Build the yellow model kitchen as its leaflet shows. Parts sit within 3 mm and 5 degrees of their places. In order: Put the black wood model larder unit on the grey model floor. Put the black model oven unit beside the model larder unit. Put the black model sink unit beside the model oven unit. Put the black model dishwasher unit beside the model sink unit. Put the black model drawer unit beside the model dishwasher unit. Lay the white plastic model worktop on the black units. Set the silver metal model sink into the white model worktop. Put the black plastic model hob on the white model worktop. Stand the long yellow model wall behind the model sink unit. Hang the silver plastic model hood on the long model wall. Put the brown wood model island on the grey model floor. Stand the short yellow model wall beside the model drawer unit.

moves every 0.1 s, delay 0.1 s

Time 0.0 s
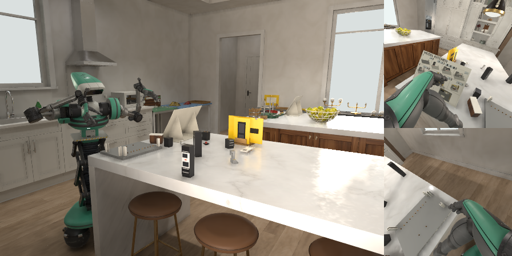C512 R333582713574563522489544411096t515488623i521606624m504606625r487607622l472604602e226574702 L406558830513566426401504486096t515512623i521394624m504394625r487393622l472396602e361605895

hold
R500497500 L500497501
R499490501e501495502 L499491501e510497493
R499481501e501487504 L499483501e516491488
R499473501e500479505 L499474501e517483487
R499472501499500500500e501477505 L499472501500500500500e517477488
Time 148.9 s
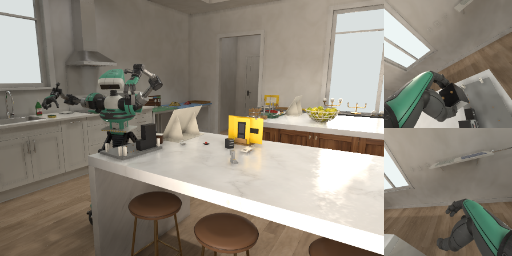C512 R225568768556565448432501427064t515507625i523586626m506586625r490540566l479539559e202564891 L393548705501600501526499596043t515483624i523425625m506425625r490457555l478458551e424521804

L494539497500480500500e497493509
L493538498500480500500e497496504
L493538498500480500500e497498499
L494538497500479500500e497500494
L494538497500479500500e497502489
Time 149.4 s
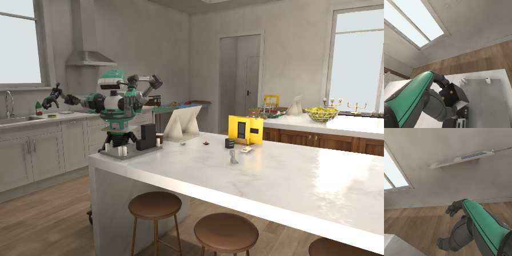C512 R225568768556565448432501427064t515507625i523586626m506586625r490540566l479539559e202564891 L390568703501600502490499600043t515483624i523425625m506425625r490457555l478458551e423519805

L494539497500480500500e497505486
L494538497500480500500e494504484
L494538497500479500500e492504481
L493537497499479500500e492506478
L494539497500479500500e492510476
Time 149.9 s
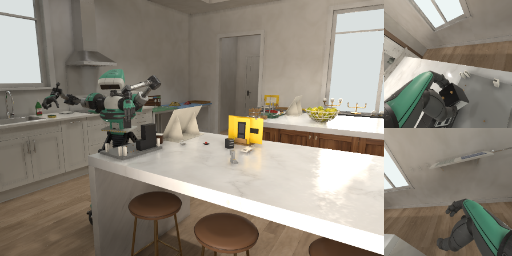C512 R225568768556565448432501427064t515507625i523586626m506586625r490540566l479539559e202564891 L387586702501600502459499591043t515483624i523425625m506425625r490457555l478458551e420521796

L494539497500480500500e489511474
L494539497500480500500e487512474
L494538497500480500500e486512474
L496538496500480501500e487516473
L507535491500482501500e489517476
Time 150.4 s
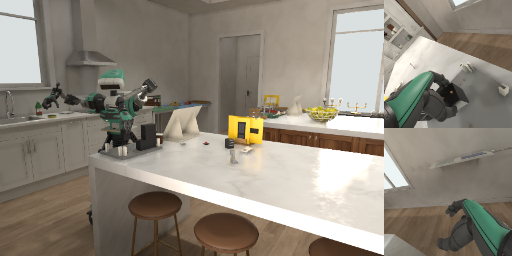C512 R225568768556565448432501427064t515507625i523586626m506586625r490540566l479539559e202564891 L384608700501600502428499569043t515483624i523425625m506425625r490457555l478458551e414528783

L519532485500485500500e491517480
L531522480500491500500
L535511478
L533505481
L526503486
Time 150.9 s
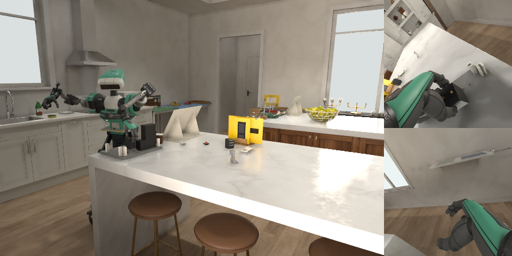C512 R225568768556565448432501427064t515507625i523586626m506586625r490540566l479539559e202564891 L398616691500600503421499561043t515483624i523425625m506425625r490457555l478458551e413535777

L514501493
hold
hold
hold
L500499500
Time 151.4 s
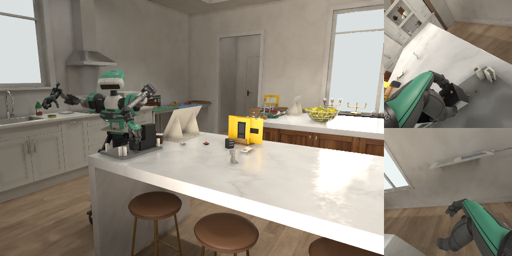C512 R225568768556565448432501427064t515507625i523586626m506586625r490540566l479539559e202564891 L402616689500600502421499561043t515483624i523425625m506425625r490457555l478458551e414537777

L500499500500499500500
hold
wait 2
Li499509499m500512497
hold
hold
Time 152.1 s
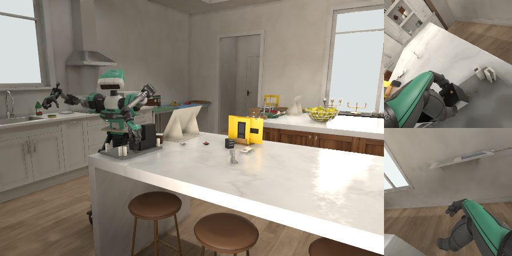C512 R225568768556565448432501427064t515507625i523586626m506586625r490540566l479539559e202564891 L402616689500600502420499560043t515483624i523425625m507425625r490457555l478458551e414536776

L503500503500501500500
L505501506500502500500
L505502505
L502503502
L500505500
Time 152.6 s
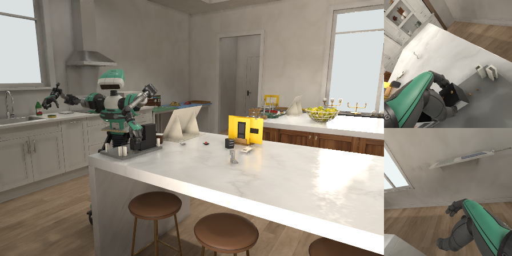C512 R225568768556565448432501427064t515507625i523586626m506586625r490540566l479539559e202564891 L403617691500600502421499562043t515483624i523425626m507425625r490457555l478458551e416537778

L499507500
L500508500
L500508501
L501505501
hold
